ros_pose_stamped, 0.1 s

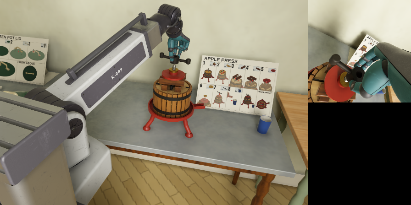R 635 -159 376, 0 -1 -100, 99 -14 1, 29, tips 16 20 122, 24 64 123, 6 65 123, -8 29 64, -17 31 56. Base. Camera -342 -429 771, 79 29 -53, 36 -93 3
pose: {position: {x: 0.6347, y: -0.1592, z: 0.3759}, orientation: {x: 0.755, y: 0.656, z: -0.002, w: 0.005}}
gripper: {position: 0.0293}
thumb: {thumb_x: 0.0159, thumb_y: 0.0202, thumb_z: 0.1216}
index: {index_x: 0.0240, index_y: 0.0639, index_z: 0.1230}
middle: {middle_x: 0.0057, middle_y: 0.0652, middle_z: 0.1225}
ring: {ring_x: -0.0077, ring_y: 0.0287, ring_z: 0.0638}
little: {little_x: -0.0172, little_y: 0.0306, little_z: 0.0560}
base: {forward: 0.0000, left: 0.0000, turn_left: 0.000}

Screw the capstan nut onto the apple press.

pose: {position: {x: 0.6358, y: -0.1590, z: 0.3681}, orientation: {x: 0.763, y: 0.646, z: -0.005, w: 0.010}}
gripper: {position: 0.0143}
thumb: {thumb_x: 0.0191, thumb_y: 0.0484, thumb_z: 0.1125}
index: {index_x: 0.0217, index_y: 0.0480, index_z: 0.1180}
middle: {middle_x: 0.0051, middle_y: 0.0509, middle_z: 0.1165}
ring: {ring_x: -0.0079, ring_y: 0.0292, ring_z: 0.0630}
little: {little_x: -0.0168, little_y: 0.0306, little_z: 0.0564}
